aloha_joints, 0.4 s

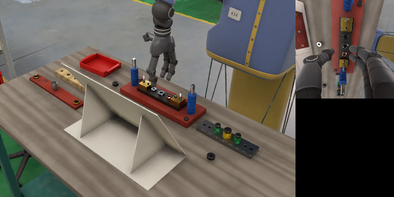R joints 123 33 -112 133 -70 18 6, 550 -109 978, 0 -1 -100, -100 -3 0, 46, tips 0 -44 183, 15 23 181, -15 25 182. Torso joints 605. Camera 1372 626 1651, -58 -57 -58, -70 72 -1
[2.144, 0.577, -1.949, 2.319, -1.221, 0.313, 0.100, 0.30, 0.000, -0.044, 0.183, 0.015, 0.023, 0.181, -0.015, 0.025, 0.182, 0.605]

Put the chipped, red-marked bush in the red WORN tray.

[2.140, 0.567, -1.945, 2.317, -1.219, 0.311, 0.109, 0.41, 0.000, -0.046, 0.174, 0.015, 0.035, 0.160, -0.015, 0.035, 0.160, 0.605]
